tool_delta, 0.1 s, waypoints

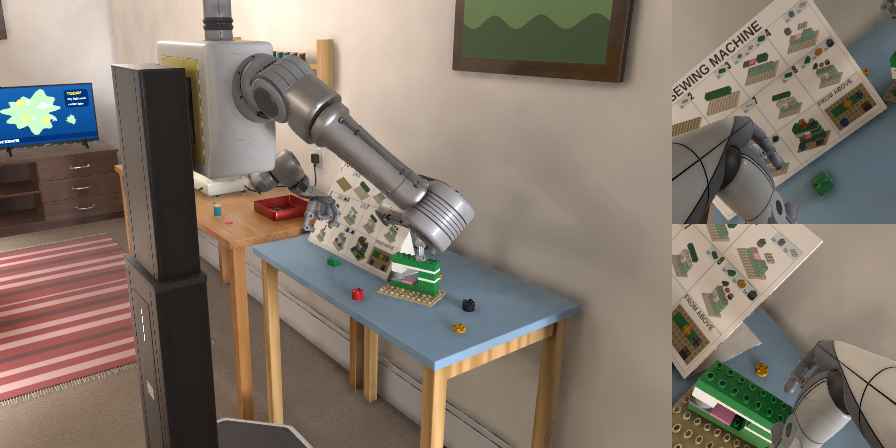R 240 581 1502, 0 100 1, 61 -1 80, 24, tips 15 23 121, 18 77 122, 7 48 70, -11 46 62. L -46 575 1723, 1 100 0, -83 1 -56, 29, tips 15 -20 122, 16 -82 123, 7 -47 80, -11 -43 71. Base. Camera 687, 0 31 95, 100 1 0

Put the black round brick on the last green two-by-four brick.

R394493530501500478504t500498501i499504500m500499510r500497510 L500500500500500500501t500501499i500500500m500500500r500500500 B500500500
